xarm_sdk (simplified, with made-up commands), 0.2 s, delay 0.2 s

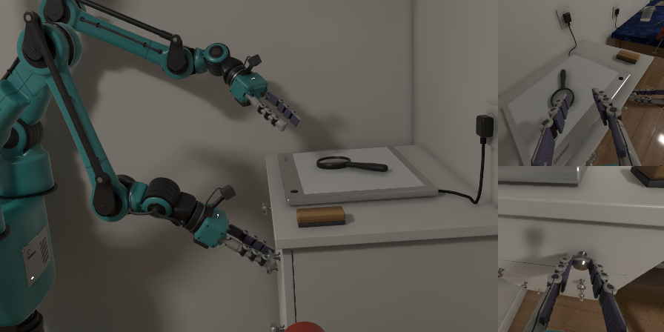R 688 -246 56, 80 11 -59, 1 -98 -18, 33. L 761 -7 300, 63 -53 -57, -64 -77 0, 47. Camera 688 -1454 567, -2 97 -25, 100 0 -7
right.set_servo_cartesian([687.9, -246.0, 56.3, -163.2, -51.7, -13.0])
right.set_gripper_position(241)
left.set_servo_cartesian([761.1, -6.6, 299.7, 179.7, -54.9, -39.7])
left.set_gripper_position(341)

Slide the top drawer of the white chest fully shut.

right.set_servo_cartesian([692.0, -245.1, 56.4, -162.9, -52.8, -13.7])
right.set_gripper_position(440)
left.set_servo_cartesian([761.2, -6.5, 299.4, 179.7, -54.9, -39.7])
